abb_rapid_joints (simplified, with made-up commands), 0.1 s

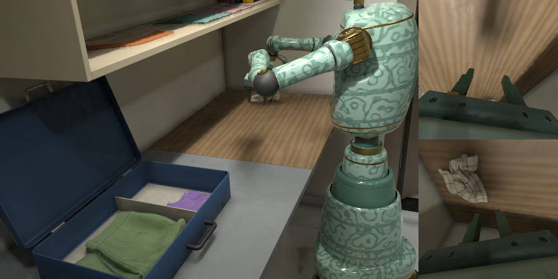R joints 52 53 -45 95 76 -100 46, 561 -395 163, 39 -17 -91, -20 94 -26, 31. L joints 76 34 -79 110 96 -89 10, 460 57 183, 17 -31 -93, 99 2 17, 60. Torso joints 349. Base. Camera -53 1706 748, 39 -83 -39, -92 -38 -9
T_ROB_R: MoveAbsJ [51.7,53.3,-44.8,95.5,76.5,-100.4,46.0], v10, fine, tool0;
T_ROB_R: g_MoveTo 30.9;
T_ROB_L: MoveAbsJ [76.3,33.9,-79.1,110.4,96.0,-89.0,10.3], v10, fine, tool0;
T_ROB_L: g_MoveTo 59.8;
Set_torso [349.5];
Set_base [0.0,0.0,0.0];

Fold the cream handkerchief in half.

T_ROB_R: MoveAbsJ [52.1,52.8,-45.8,93.8,74.9,-98.7,35.4], v80, fine, tool0;
Set_base [0.0,-0.1,0.0];
